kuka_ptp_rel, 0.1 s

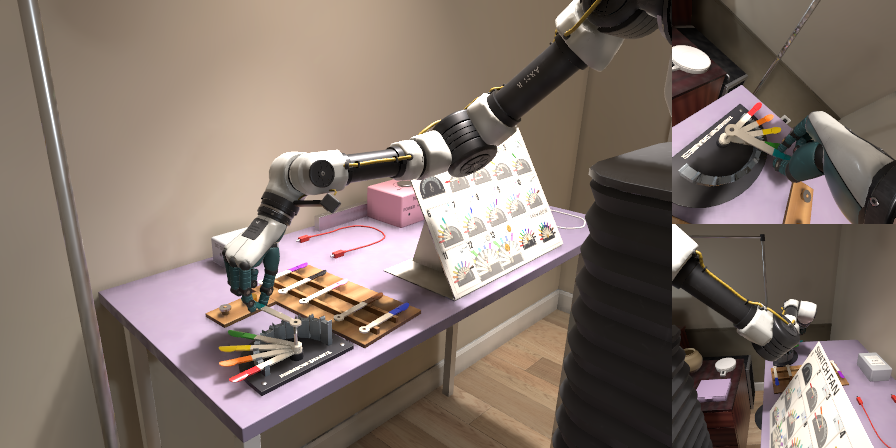R joints 8 43 81 56 -54 -21, 474 -490 80, 4 1 -100, 98 19 4, 2, tips 15 34 125, 16 58 126, 6 44 70, -10 41 62, -21 39 57. Torso joints 444. Base. Camera 858 232 508, -57 -75 -34, -79 61 -1

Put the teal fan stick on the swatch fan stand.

PTP_REL {A1 0.22, A2 -0.14, A3 -0.37, A4 0.02, A5 0.02, A6 -0.31}
GRIP(0.3)
